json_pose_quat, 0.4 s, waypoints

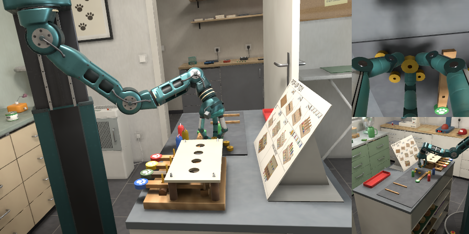R 208 523 65, 0 1 -100, -92 -40 -1, 20, tips 0 -19 152, 15 9 152, -16 9 152. Base. Camera 1151 67 466, -91 30 -28, 34 94 -10
{"arm": {"position": [0.208, 0.523, 0.065], "rotation": [0.005, -0.835, 0.550, 0.001], "gripper": 0.020, "thumb": [0.000, -0.019, 0.152], "index": [0.015, 0.009, 0.152], "middle": [-0.016, 0.009, 0.152]}, "base": [0.000, 0.000, 0.000]}

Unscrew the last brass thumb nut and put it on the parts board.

{"arm": {"position": [0.202, 0.526, 0.022], "rotation": [0.003, -0.828, 0.561, 0.001], "gripper": 0.005, "thumb": [0.000, -0.012, 0.149], "index": [0.004, 0.002, 0.146], "middle": [-0.004, 0.003, 0.146]}}
